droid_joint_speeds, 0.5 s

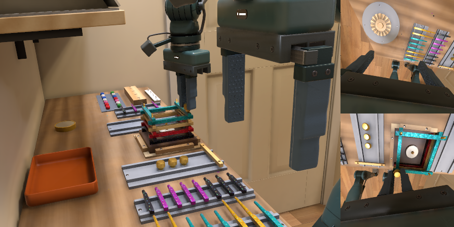R joints 107 45 -118 102 -81 72 34, 465 -220 101, 0 0 -100, 32 -95 0, 17. L joints 111 36 -110 81 -72 86 -138, 532 207 201, 0 0 -100, 0 -100 0, 110. Torso joints 367. Base. Camera 695 470 322, -25 -91 -32, -96 28 -6

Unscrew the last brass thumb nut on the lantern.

[-0.03, 0.02, 0.05, 0.00, -0.03, 0.03, -2.24, 0.91, 0.00, 0.00, 0.00, 0.00, 0.00, 0.00, 0.00, 0.00, -0.002, 0.000, 0.000, 0.000]
